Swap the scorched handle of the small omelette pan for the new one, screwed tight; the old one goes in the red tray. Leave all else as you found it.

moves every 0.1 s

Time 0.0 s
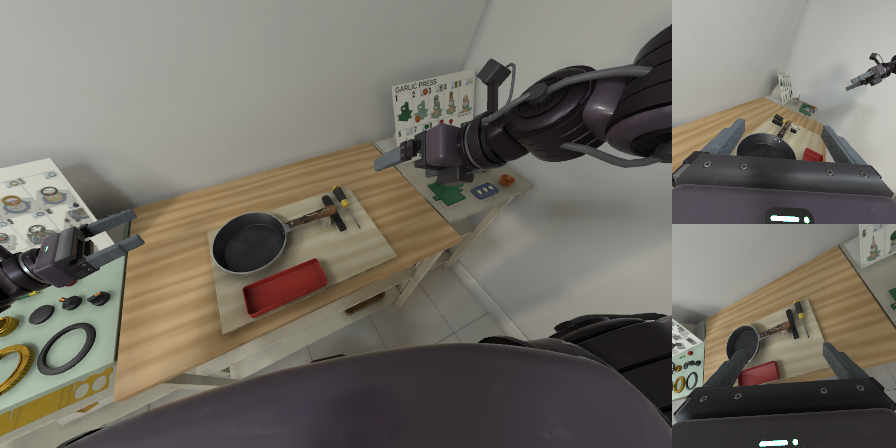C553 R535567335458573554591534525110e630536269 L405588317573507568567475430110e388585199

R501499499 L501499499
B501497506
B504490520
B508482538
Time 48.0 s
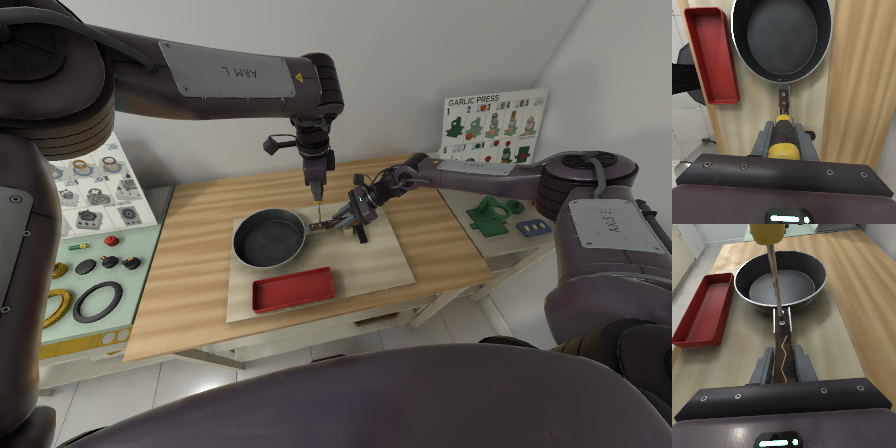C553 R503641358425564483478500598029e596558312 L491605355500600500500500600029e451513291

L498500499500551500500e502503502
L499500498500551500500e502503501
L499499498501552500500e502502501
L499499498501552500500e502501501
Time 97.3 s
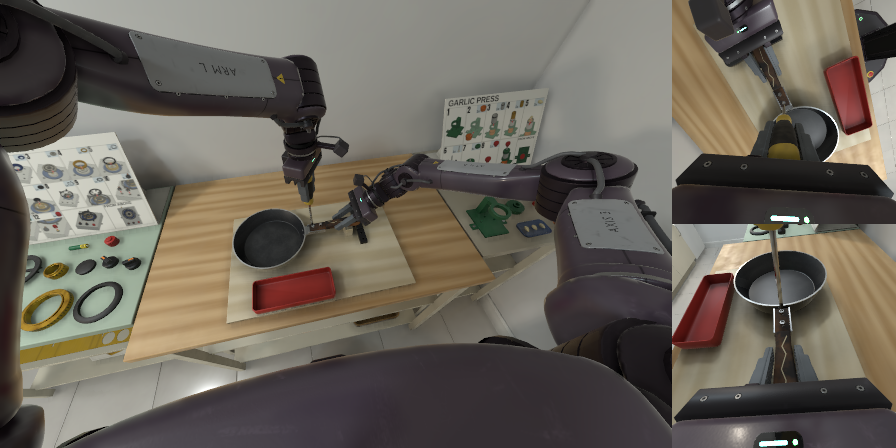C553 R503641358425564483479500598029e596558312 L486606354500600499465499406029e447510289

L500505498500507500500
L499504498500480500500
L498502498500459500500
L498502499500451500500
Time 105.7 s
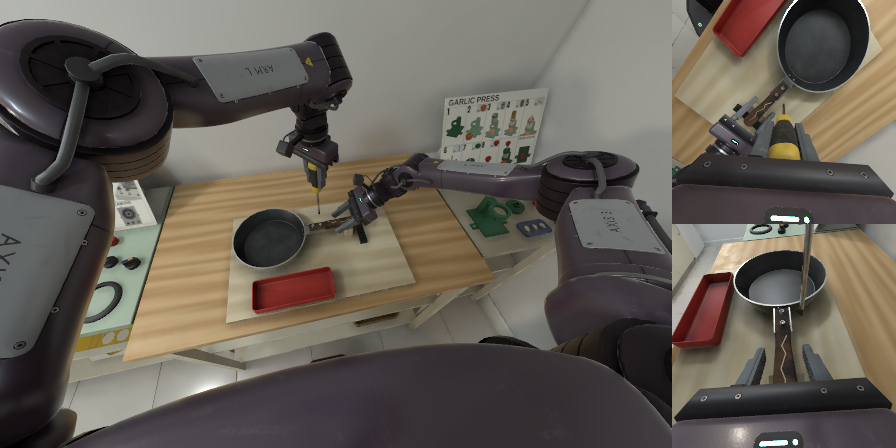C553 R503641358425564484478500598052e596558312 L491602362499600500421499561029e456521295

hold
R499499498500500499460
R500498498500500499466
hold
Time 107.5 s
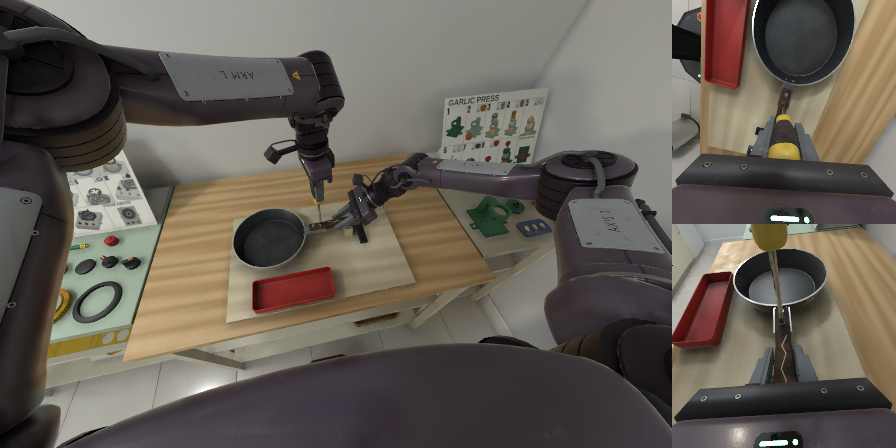C553 R503641358425565483478500598029e596558312 L491606355500600500471500596029e449517293

L499501498500554501500
L499501498500553500500e506496498
L498500498500553500500e503501501
L498501498500553500500e502504502
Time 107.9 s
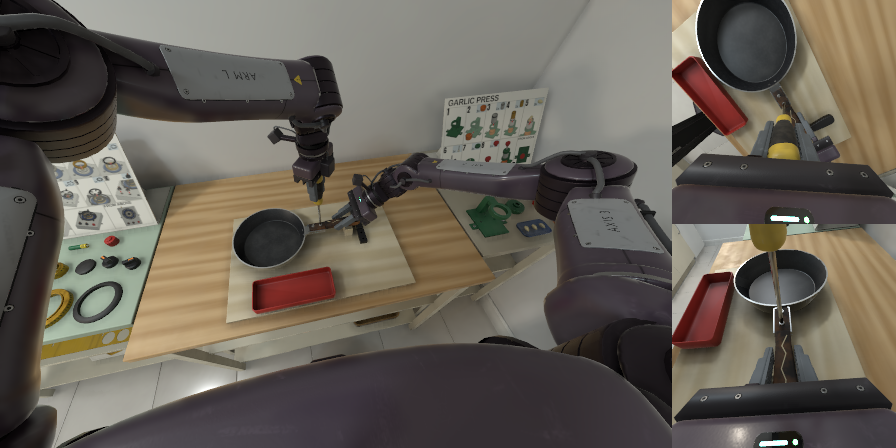C553 R503641358425565483478500598029e595558312 L491606355500600500549500587029e450514292

L499501498500553500500e502503501
L499501498501553500500e503502501
L499501498500553500500e503503501
L499501498500549500500e503503501
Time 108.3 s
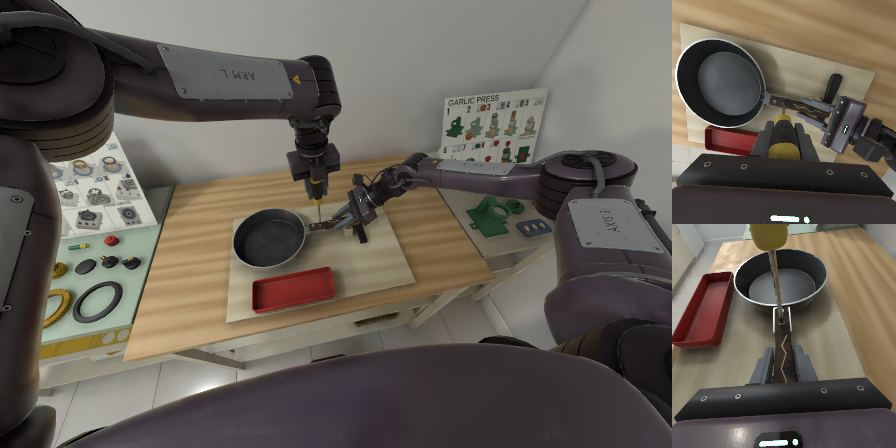C553 R503641358425565483478500598029e596558312 L491606355501600500597499525029e450514292

L499501498500530500500
L499501498500511500500
hold
hold
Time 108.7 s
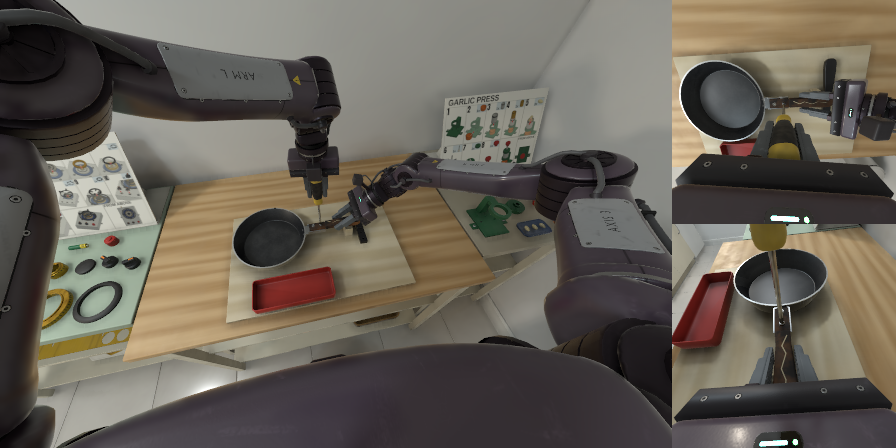C553 R503641358426565483478500598029e596558312 L491606355501600500600499507029e450513291

L499501498500492500500
L499501498500485500500
L498501498500482500500
L498501498500482500500
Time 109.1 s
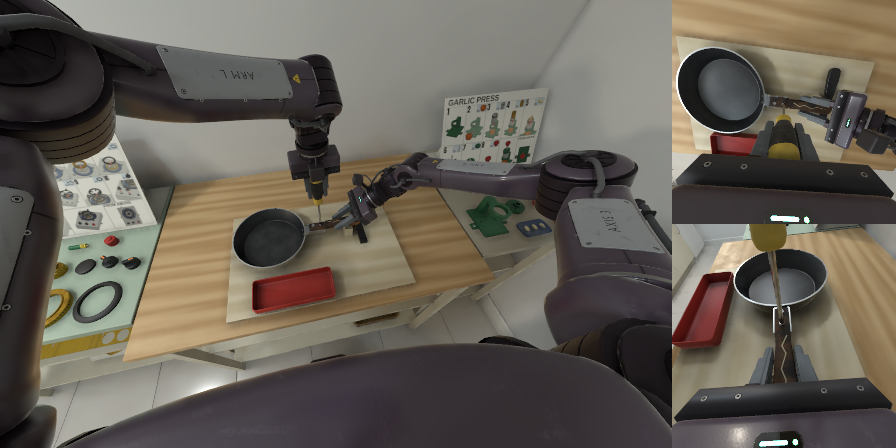C553 R503641358425565483478500598029e596558312 L491606355501600501596499527029e449514292

L498501498499482500500
L499501498499482500500
L499501498500482500500
L499501498500480500500
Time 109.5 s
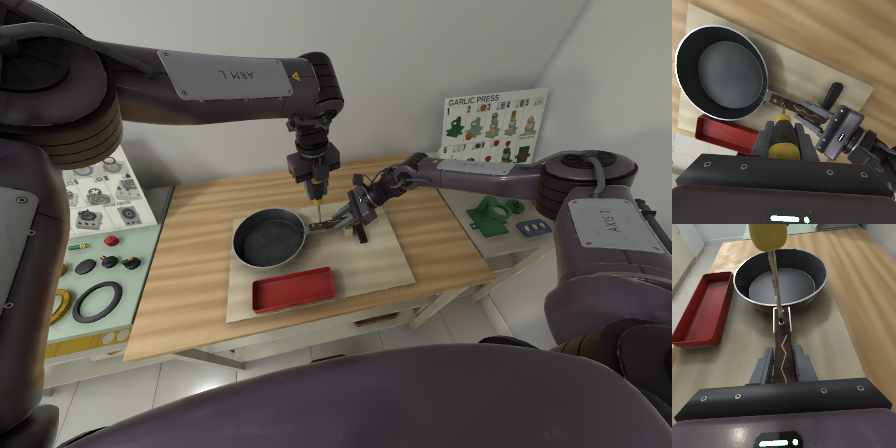C553 R503641358425565483478500598029e596558312 L491606355501600501586499552029e448516293

L498500498500469500500
L499501498500457500500
L499501498499452500500
L498501498499451500500e502508503
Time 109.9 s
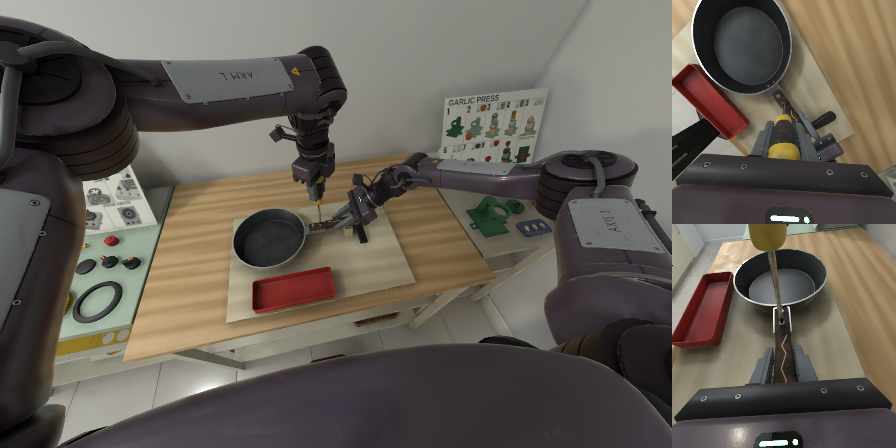C553 R503641358425565484478500598029e596558312 L492606355500600500539500592029e447521295

L498501498500451500500e503502501
L498501498500451500500e504502501
L499501498500451500500e505503501
L499501498500450500500e506503501
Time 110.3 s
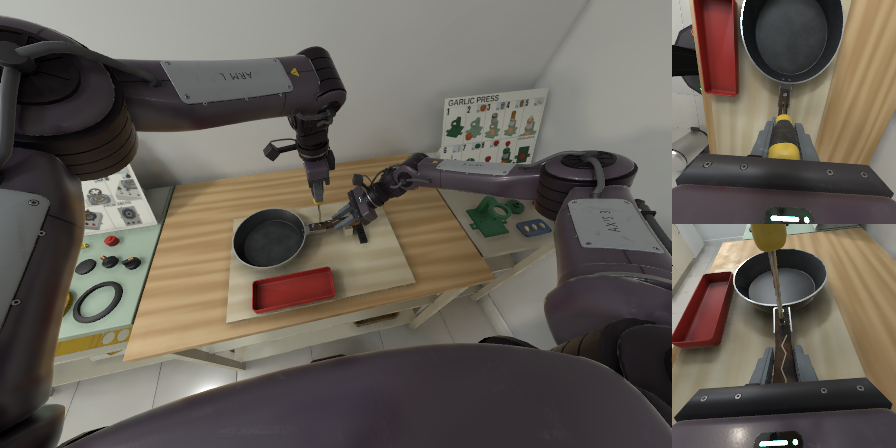C553 R503641358425565484479500598029e596558312 L491606355500600501476499597029e447521295

L499501498499450500500e506503501
L498500498499451500500e506504502
L498500498500451501500e506502501
L499501497500451501500e506502501
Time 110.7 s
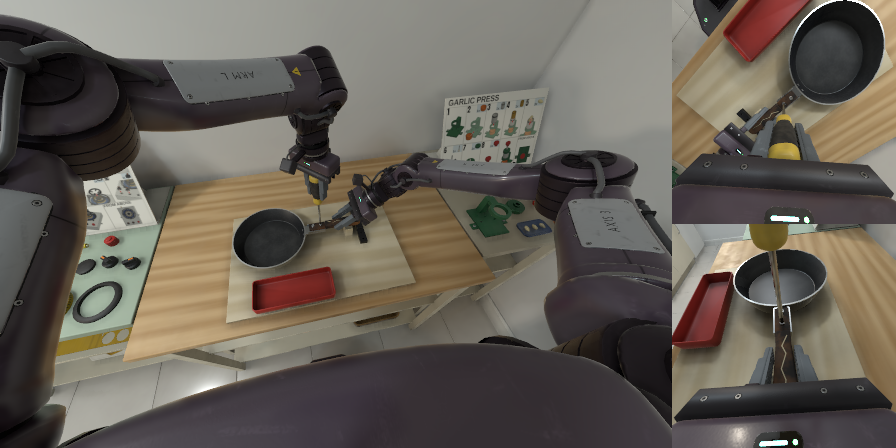C553 R503641358425565483478500598029e596558312 L491606355500600500412500547029e448521295

L499501498500451500500e505504502
L499501498500455500500
L498501498499472500500
L498501498499489500500
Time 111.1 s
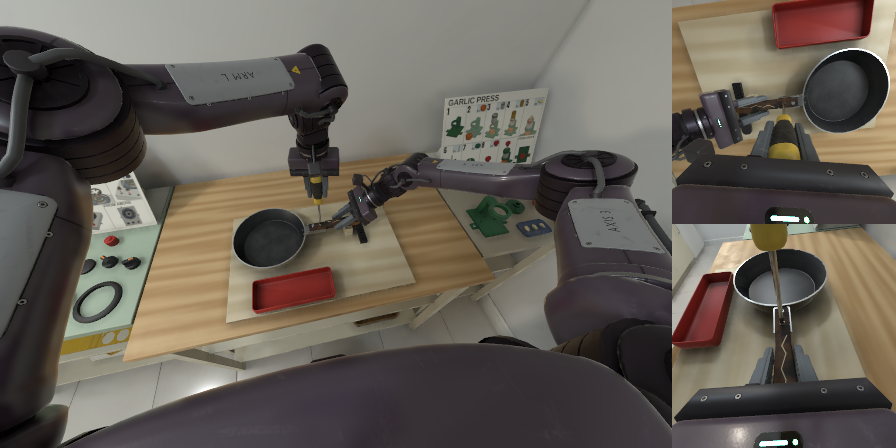C553 R503641358425565483478500598029e596558312 L491606355500600499400500496029e447522295

hold
hold
L499497497
L498494497500503501500
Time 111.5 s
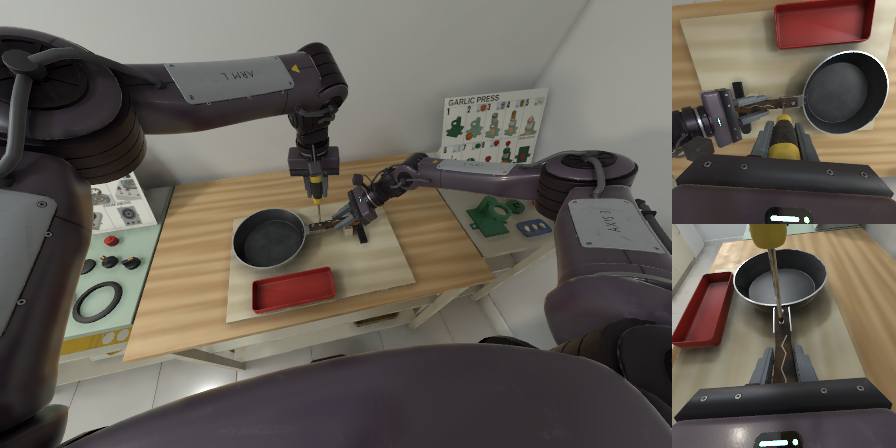C553 R503641358425565483478500598029e596558312 L491606355500600499400500496029e447522295

L493494497500520500500
L488497496500537500500
L485499495500544500500e494487494
L486500496501542500500e495487494
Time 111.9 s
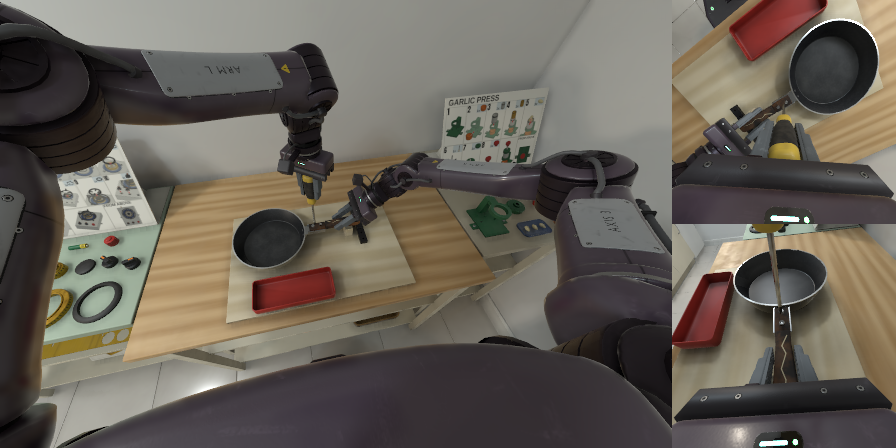C553 R503641358425565483478500598029e596558312 L487605354499600500412499548029e445518293

L491502497500526500500
L497505498500512500500
L500504498500523500500
L500504498500542500500
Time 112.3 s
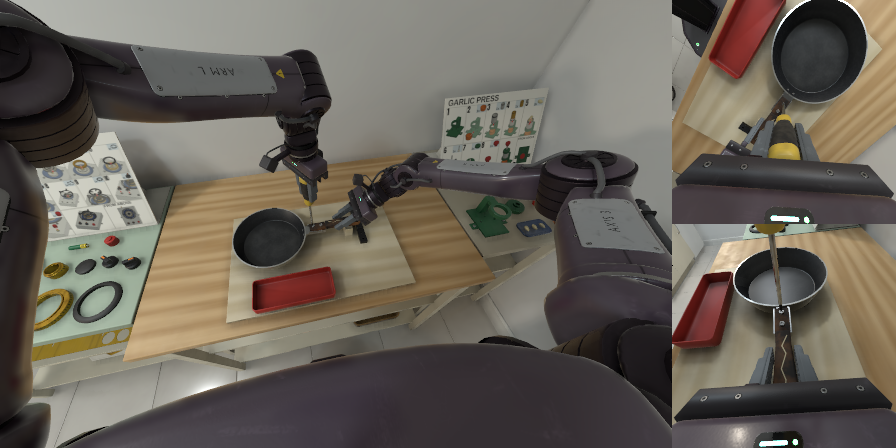C553 R503641358425565484478500598029e596558312 L486606354499600500437499578029e444515292

L499503498500551500500e509490495
L498502498500552500500
L498502498500553500500e504500500
L499502499500553500500e502505503
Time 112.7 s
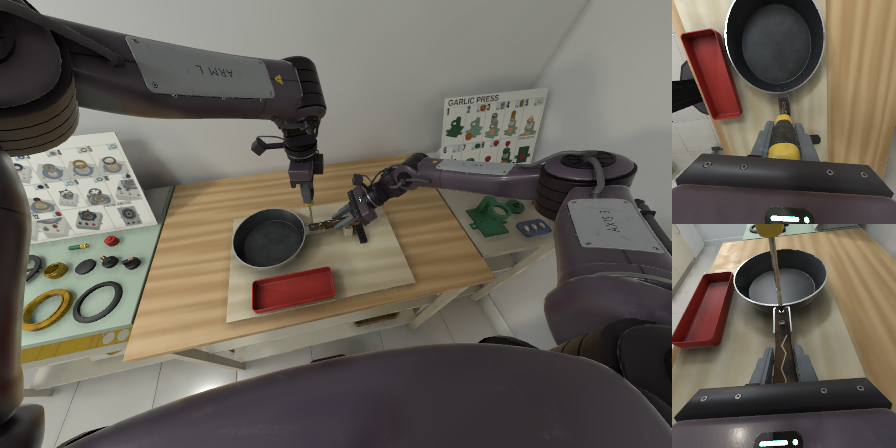C553 R503641358425565483478500598029e595558312 L485606354500600500512500599029e445511290

L499501499500553500500e503502501
L499501498501552500500e503501501
L500501498501552500500e502504502
L500501498500552500500e502505503
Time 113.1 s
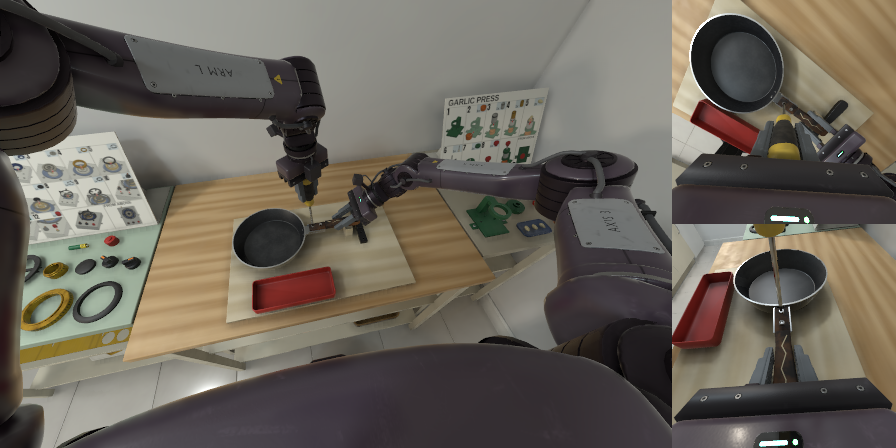C553 R503641358425565483478500598029e596558312 L485606354501600501573499568029e445511290

L500501498500553500500e502505503
L499501498500549500500
L499501498500530500500
L499501498500511500500
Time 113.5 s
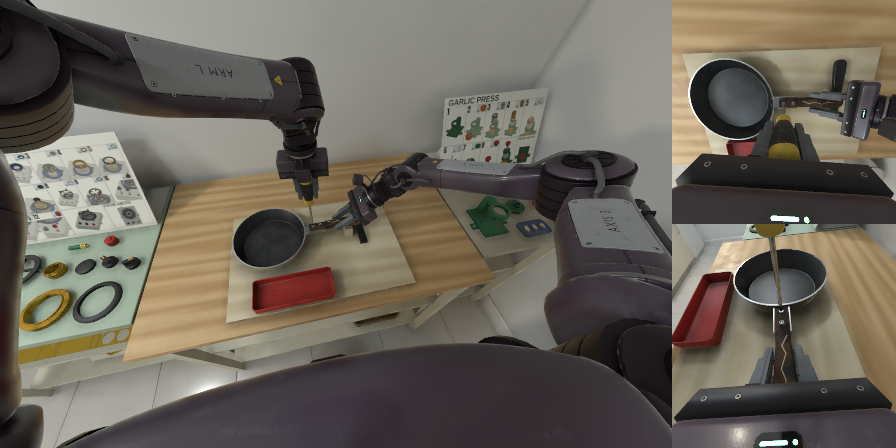C553 R503641358425565483478500598029e596558312 L486606354501600500600499510029e446510290

hold
hold
L500501498500492500500
L500501498500485500500
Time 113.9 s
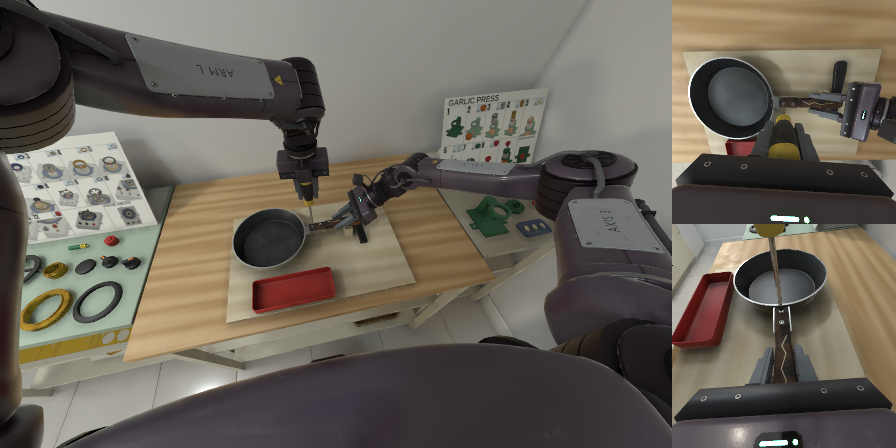C553 R503641358425565483478500598029e596558312 L486606354501600500599499515029e446511290

L499501498500482500500
L499501498500482500500
L499501498500482500500
L499501499500482500500
